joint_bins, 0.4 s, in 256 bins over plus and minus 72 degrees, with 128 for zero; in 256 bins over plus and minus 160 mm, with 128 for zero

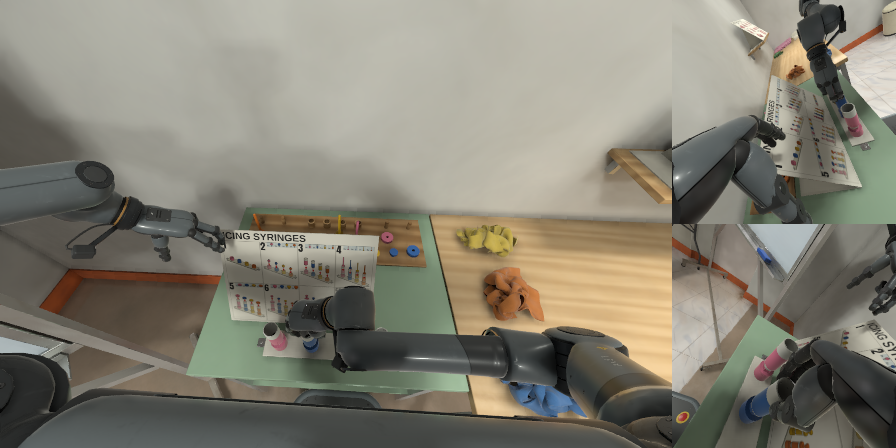R joints 27 37 -82 123 21 -52 16, 289 83 139, -1 0 -100, 21 98 0, 27, tips 16 24 124, 25 67 124, 6 67 125, -13 42 57. L joints 58 110 -80 121 137 -43 -72, 416 351 288, 0 0 -100, -34 94 0, 96, tips 17 13 122, 29 -106 123, 6 -107 125, -13 -40 66. Torso joints 837. Base. Camera 125 4 784, 61 3 -79, 5 -100 0

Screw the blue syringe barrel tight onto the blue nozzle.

100 114 134 124 80 108 168 33 128 128 128 128 128 128 128 128 128 128 128 128 128 128 128 128 128 128 128 255 128 128 128 128 128 128 128 128 128 128 128 128 128 128 128 128
